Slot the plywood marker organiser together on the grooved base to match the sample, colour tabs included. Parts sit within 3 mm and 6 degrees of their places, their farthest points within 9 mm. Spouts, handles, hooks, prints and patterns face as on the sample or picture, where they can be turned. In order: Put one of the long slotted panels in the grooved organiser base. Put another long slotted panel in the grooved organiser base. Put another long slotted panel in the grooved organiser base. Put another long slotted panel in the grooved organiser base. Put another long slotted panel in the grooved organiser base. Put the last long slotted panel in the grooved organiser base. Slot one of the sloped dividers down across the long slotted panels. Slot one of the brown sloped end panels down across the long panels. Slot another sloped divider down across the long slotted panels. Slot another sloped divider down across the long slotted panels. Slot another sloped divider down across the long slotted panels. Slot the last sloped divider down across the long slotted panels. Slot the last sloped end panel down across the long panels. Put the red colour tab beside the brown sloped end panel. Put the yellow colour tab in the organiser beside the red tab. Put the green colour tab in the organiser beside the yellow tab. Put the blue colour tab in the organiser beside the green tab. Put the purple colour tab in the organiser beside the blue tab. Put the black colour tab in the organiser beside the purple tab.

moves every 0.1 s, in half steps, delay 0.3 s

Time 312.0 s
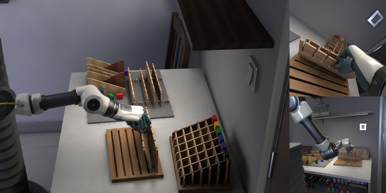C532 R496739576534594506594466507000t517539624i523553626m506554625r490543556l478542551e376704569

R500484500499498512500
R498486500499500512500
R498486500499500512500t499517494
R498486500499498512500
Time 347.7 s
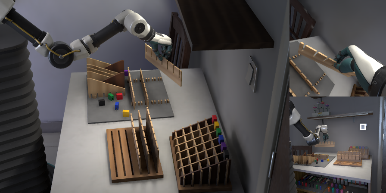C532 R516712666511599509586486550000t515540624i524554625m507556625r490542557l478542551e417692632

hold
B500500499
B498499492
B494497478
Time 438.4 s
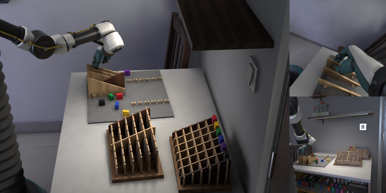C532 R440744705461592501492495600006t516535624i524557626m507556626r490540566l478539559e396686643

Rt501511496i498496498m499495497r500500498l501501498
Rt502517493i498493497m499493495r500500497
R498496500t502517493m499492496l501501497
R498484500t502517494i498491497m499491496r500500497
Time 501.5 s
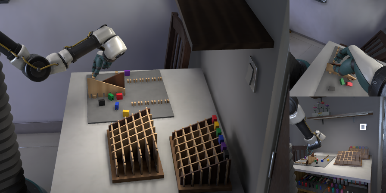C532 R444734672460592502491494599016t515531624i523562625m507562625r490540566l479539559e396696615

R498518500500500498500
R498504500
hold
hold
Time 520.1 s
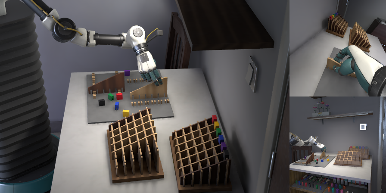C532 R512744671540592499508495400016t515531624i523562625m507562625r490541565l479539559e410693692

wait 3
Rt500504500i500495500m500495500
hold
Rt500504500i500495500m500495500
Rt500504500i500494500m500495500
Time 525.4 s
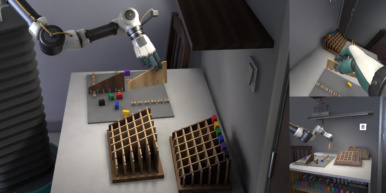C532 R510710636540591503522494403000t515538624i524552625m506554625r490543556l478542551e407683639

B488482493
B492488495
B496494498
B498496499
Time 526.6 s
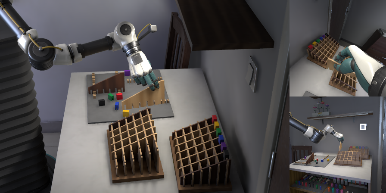C532 R507710598540591501516494401000t515538624i524552625m506554625r490543556l478542551e403683607

B483467489
B484470489
B485472490
B488477492
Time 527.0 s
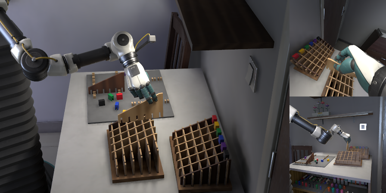C532 R505710576541591499513494401000t515538624i524552625m506554625r490543556l478542551e402683589

B492484494
B495490497
hold
hold
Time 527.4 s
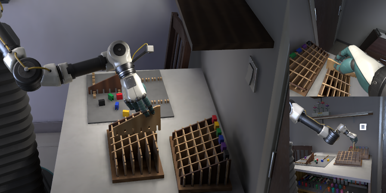C532 R502710558541591499510494401000t515538624i524552625m506554625r490543556l478542551e400683575

hold
hold
Rt502517494i497490496m500492496
hold
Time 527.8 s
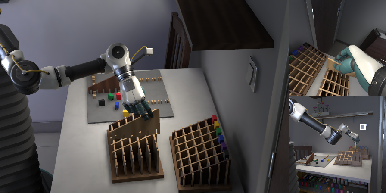C532 R502710557541591498510494401000t515538624i524552625m506554625r490543556l478542551e400683574

hold
hold
hold
R498506500500502502500
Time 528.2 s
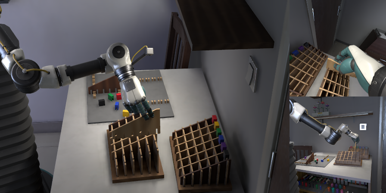C532 R502710556540591498510494401000t515538624i523553625m506554625r490543556l478542551e400683574

R498518498502504504500
R498522500
R498518500502502502500
hold
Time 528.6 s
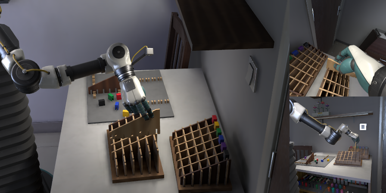C532 R502712556540592498509494401000t515538624i523553625m506554625r490543556l478542551e400684576

hold
R496496502
hold
hold
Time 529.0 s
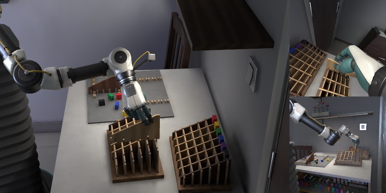C532 R502715556538592499507496400000t515538624i523553625m506554625r490543556l478542551e401684577

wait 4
R496498500
R496502498
R496506500500500498500
R496508500
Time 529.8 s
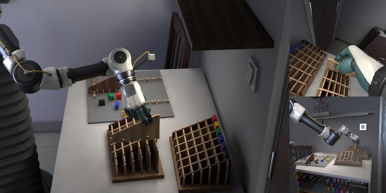C532 R502716556538592499507496400000t515538624i523553625m506554625r490543556l478542551e400685577

R496508502
R498508502
R498508502
R498508502
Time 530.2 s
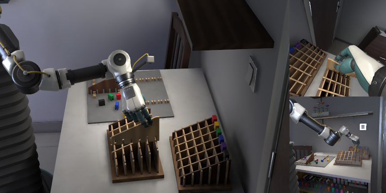C532 R501718556539592499507496400000t515538624i523553625m506554625r490543556l478542551e400685577

R498510500
R498510500
R498510502
R498512502
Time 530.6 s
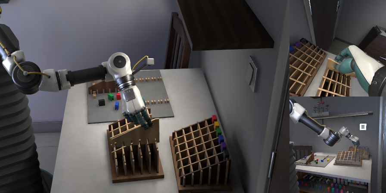C532 R501720556539592499507496400000t515538624i523553625m506554625r490543556l478542551e399686578

R498512502
R498510502
R498510502
R498510502
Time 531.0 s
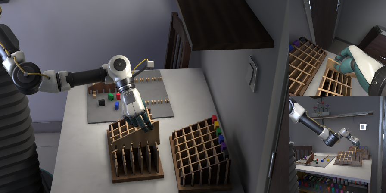C532 R501722556539592499507496400000t515538624i523553625m506554625r490543556l478542551e399687578

hold
hold
hold
R498500500
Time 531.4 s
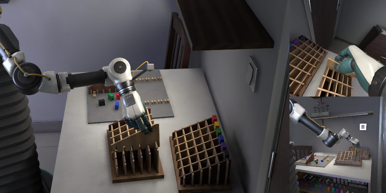C532 R501725556539592499507496400000t515538624i523553625m506554625r490543556l478542551e399688579

R498504500
R498508502
R498510502
R498510502
R498510502
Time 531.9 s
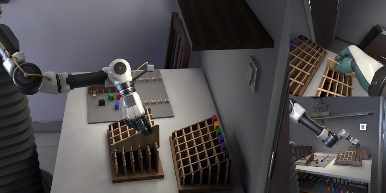C532 R501726556539592499507496400000t515538624i523553625m506554625r490543556l478542551e399688580

R498512502
R498510500
R498510500i498491496m500493496
R496510500
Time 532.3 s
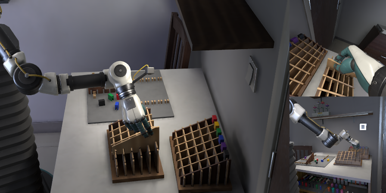C532 R501728556539592499507496400000t515538624i523553625m506554625r490543556l478542551e399689581

R496510502
R498510502
R498510500
R498510500
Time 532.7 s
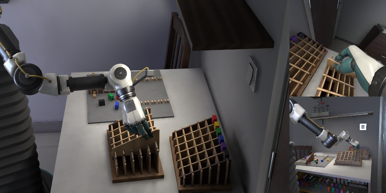C532 R501731556539592499507496400000t515538624i523553625m507554625r490543556l478542551e399690582

R496510500
R496510500
hold
hold
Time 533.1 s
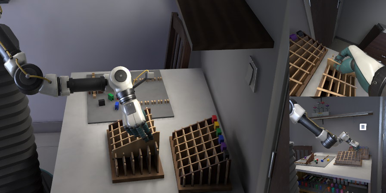C532 R502733556539592499508496400000t515538624i523553625m507554625r490543556l478542551e399691583

hold
R498496502t501510496i499495498m499496498
R498494502t500502500i500499500m500499500
Rt500498500i500502500m500502500
R498492500t500496500i500504500m500504500
Rt500494500i500508500m500508500r500499501l500499501
R496490502t500493500i500508500r500499502l500500503
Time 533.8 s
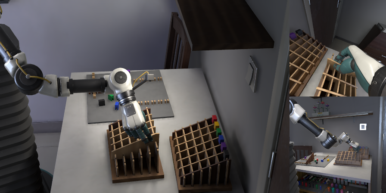C532 R501734556539592499507496400003t515537625i523554626m507555625r490543556l478542551e399691583

R486478503500498502500t500497500i500505500r500498506l500499504
R476468503500496506500m499501500r500499504l501497504
R470476505503494514500r500498506l501498505
R468490507507494520500i501500500r500499505
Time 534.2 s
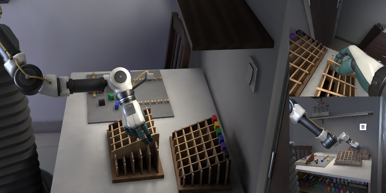C532 R500732556539592499508496400017t515530624i523562625m507562625r490542558l478541554e398690581

R468498507507494522500
R470502507505492522500l500500502
R474508507505494520500r500500501
R480512505505496516500
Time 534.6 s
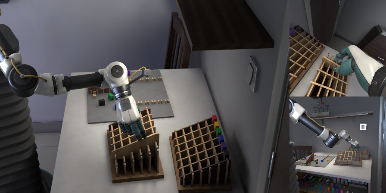C532 R494730557527596504512500401016t515531624i524562625m506562625r490540565l479539558e396687575

R486508505
hold
hold
hold
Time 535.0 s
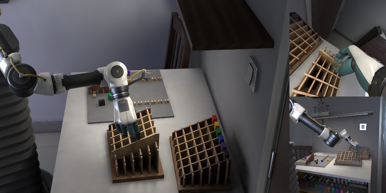C532 R489733558516598507515505401016t515531624i524562625m506562625r490540566l478539560e396687574

hold
hold
R500498502
hold
R500496502
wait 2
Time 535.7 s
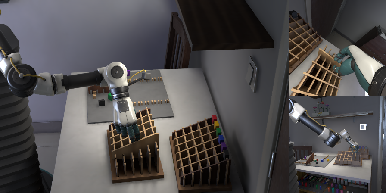C532 R489733558516598507515505401016t515531624i524562625m506562625r490540566l478539560e396687575

R498498502
R498502502
R498506500
R498510500
R498510502i499501500
R498510502
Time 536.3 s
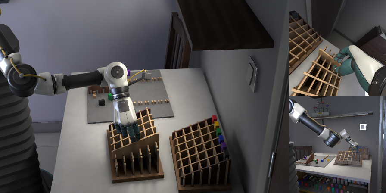C532 R490733558517598507515505401016t515531624i524562625m506562625r490540566l478539560e396687575

R498510502
R498512502
R498514502i501503501
R500512502
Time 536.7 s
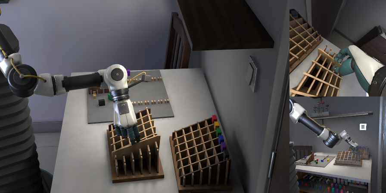C532 R490735558517598507515504401016t515531624i523560625m506562625r490540566l478539560e396688576

R498510502
R498510502
R498512502i501503501
R500512502
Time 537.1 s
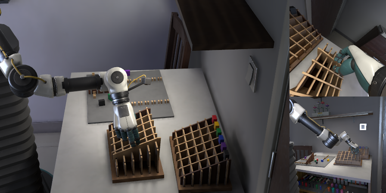C532 R490738558517598507515505401016t515531624i523561625m506562625r490540566l478539560e396689577

R500512502
R500510502
R500508502i500502501
R498514504500498502500
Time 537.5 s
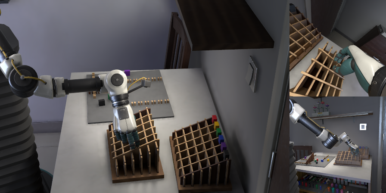C532 R489741558517598507515505401017t515531624i524562625m506562625r490540566l478539560e396690579

R498518504
R500498502500500500500
R500498504502502502500
Ri500503501
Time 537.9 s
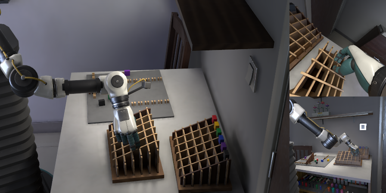C532 R490741557517598506516503401016t515531624i524561625m506562625r490540566l478539560e396691580

hold
hold
hold
R498476504500498502500i501502500
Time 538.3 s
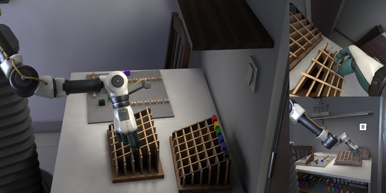C532 R490741557517598507515504401017t515531624i523562626m506562625r490540566l478539560e396690579

R500452506500500500500
R504436512500508494500i500499499
R509440524497516488500i500498499
R513462531495522484500
R516486537493526482500i500499500
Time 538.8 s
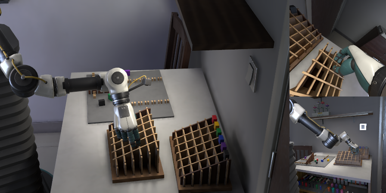C532 R490735558517598506514504401018t515531624i524564626m506562625r490540566l478539560e396688577

R518496539493528482500
R518498537491528482500
R513498529491524484500
R507498524494516488500
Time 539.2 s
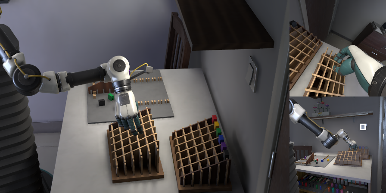C532 R494729564529596499498500400017t515531624i524563625m506562625r490540566l478539560e400692586

R503496512498508494500
hold
hold
hold
